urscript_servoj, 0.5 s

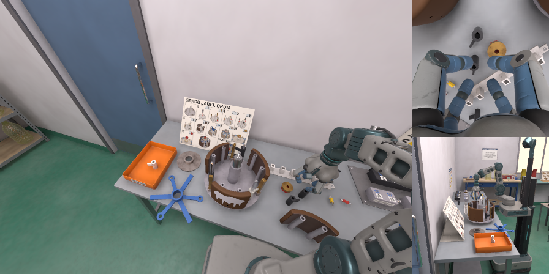R joints 61 -62 0 122 1 57 -3, 440 -143 152, 0 -1 -100, 100 5 0, 40, tips 0 -29 157, 29 0 157, 0 29 157, -29 0 157. Torso joints 585. Base. Camera 18 186 740, 68 20 -71, 28 -96 0
servoj([1.0626, -1.0821, 0.0087, 2.1378, 0.0177, 0.9923, -0.0474])
rq_move(192)
set_thumb([0.000, -0.029, 0.157])
set_index([0.029, 0.000, 0.157])
set_middle([0.000, 0.029, 0.157])
set_ring([-0.029, 0.000, 0.157])
set_torso([0.585])
set_base([0.000, 0.000, 0.0000])

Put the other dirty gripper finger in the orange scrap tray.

servoj([0.8944, -1.2497, -0.2424, 2.1711, -0.0017, 1.2152, 0.2471])
set_middle([0.000, 0.030, 0.157])
set_ring([-0.030, 0.000, 0.157])
set_base([0.000, 0.000, -0.0003])
